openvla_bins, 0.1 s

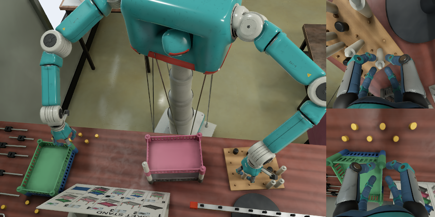R -450 151 1169, -3 60 80, 62 64 -46, 35, tips 0 -24 123, 24 0 123, 0 24 123, -24 0 123. L 362 275 1080, 5 53 85, 10 84 -53, 32, tips 0 23 123, 22 0 123, 0 -23 123, -23 0 123. Base. Camera 1168, -6 -53 -85

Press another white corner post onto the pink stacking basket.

128 128 128 128 128 128 71 128 128 128 128 128 128 128 128 128 128 128 128 128 128 129 128 128 128 65 128 128 128 128 128 128 128 128 128 128 128 128 128 128 128
